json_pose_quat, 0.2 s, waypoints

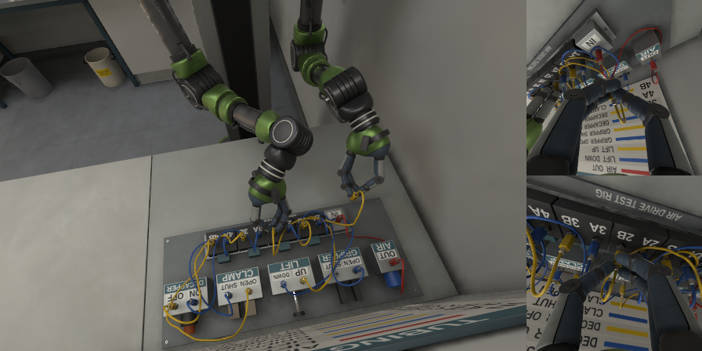R 623 1 96, 50 -3 -87, -29 94 -20, 2, tips 0 -8 145, 12 10 147, -12 12 146. L 596 216 165, 66 -23 -71, 56 79 26, 0, tips 0 4 142, 12 0 143, -12 -13 147. Base. Camera 813 -20 707, -48 4 -87, 17 98 -5
{"right": {"position": [0.623, 0.001, 0.096], "rotation": [0.251, -0.165, 0.952, -0.059], "gripper": 0.002, "thumb": [0.000, -0.008, 0.145], "index": [0.012, 0.010, 0.147], "middle": [-0.012, 0.012, 0.146]}, "left": {"position": [0.596, 0.216, 0.165], "rotation": [0.378, 0.327, 0.866, 0.008], "gripper": 0.000, "thumb": [0.000, 0.004, 0.142], "index": [0.012, 0.000, 0.143], "middle": [-0.012, -0.013, 0.147]}, "base": [0.000, 0.000, 0.000]}

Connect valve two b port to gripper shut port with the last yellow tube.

{"right": {"position": [0.622, 0.001, 0.087], "gripper": 0.000, "thumb": [0.000, 0.012, 0.133], "index": [0.012, -0.010, 0.138], "middle": [-0.012, -0.007, 0.138]}, "left": {"position": [0.597, 0.216, 0.165], "rotation": [0.378, 0.328, 0.866, 0.009], "thumb": [0.000, -0.008, 0.136], "index": [0.012, 0.006, 0.140], "middle": [-0.012, 0.005, 0.139]}}
